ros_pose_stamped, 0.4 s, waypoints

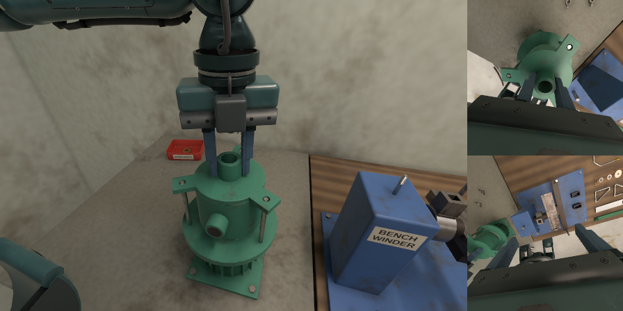R 423 -201 382, 0 0 -100, 0 -100 0, 110. L 332 124 238, 1 -1 -100, 45 -89 1, 35. Base. Head 21 34. Camera 112 32 419, 77 30 -57, 36 -93 0
right_pose: {position: {x: 0.4227, y: -0.2008, z: 0.3817}, orientation: {x: 1.000, y: 0.000, z: 0.000, w: 0.000}}
right_gripper: {position: 0.1100}
left_pose: {position: {x: 0.3318, y: 0.1238, z: 0.2383}, orientation: {x: 0.973, y: 0.233, z: 0.003, w: 0.003}}
left_gripper: {position: 0.0353}
base: {forward: 0.0000, left: 0.0000, turn_left: 0.000}
head: {pan: 0.369, tilt: 0.601}

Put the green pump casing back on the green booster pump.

right_pose: {position: {x: 0.4225, y: -0.2011, z: 0.3815}, orientation: {x: 1.000, y: 0.000, z: 0.000, w: 0.000}}
left_pose: {position: {x: 0.3322, y: 0.1241, z: 0.2342}, orientation: {x: 0.973, y: 0.233, z: 0.003, w: 0.003}}
left_gripper: {position: 0.0012}
base: {forward: 0.0001, left: 0.0002, turn_left: 0.000}
